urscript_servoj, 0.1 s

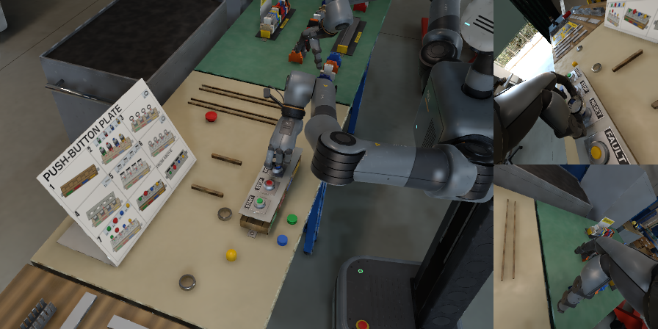R joints 75 120 -71 122 -105 77 -100, 442 -430 152, 0 0 -100, 58 -82 0, 96, tips 17 -13 122, 29 106 123, 6 107 125, -18 107 121. L joints 96 36 -86 108 89 -114 167, 503 38 94, 1 2 -100, -20 -98 -3, 20, tips 18 -21 108, 26 -71 108, 6 -45 64, -14 -43 57. Torso joints 617. Base. Camera 455 949 991, 10 -70 -71, -99 -14 0
servoj([1.3059, 2.0973, -1.2412, 2.1371, -1.8406, 1.3468, -1.7440]) # right
rq_move(0) # right
set_thumb([0.017, -0.013, 0.122]) # right
set_index([0.029, 0.106, 0.123]) # right
set_middle([0.006, 0.107, 0.125]) # right
set_ring([-0.018, 0.107, 0.121]) # right
servoj([1.6800, 0.6292, -1.5009, 1.8875, 1.5599, -1.9936, 2.9185]) # left
rq_move(201) # left
set_thumb([0.018, -0.021, 0.108]) # left
set_index([0.026, -0.071, 0.108]) # left
set_middle([0.006, -0.045, 0.064]) # left
set_ring([-0.014, -0.043, 0.057]) # left
set_torso([0.617])
set_base([0.000, 0.000, 0.0000])

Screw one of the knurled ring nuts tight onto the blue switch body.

servoj([1.3061, 2.0979, -1.2410, 2.1384, -1.8402, 1.3471, -1.7434]) # right
servoj([1.7802, 0.5986, -1.5970, 1.8316, 1.6948, -1.9101, 3.0063]) # left
rq_move(242) # left
set_thumb([0.019, -0.026, 0.107]) # left
set_index([0.025, -0.065, 0.106]) # left
set_ring([-0.013, -0.043, 0.057]) # left
set_base([0.000, 0.000, 0.0005])
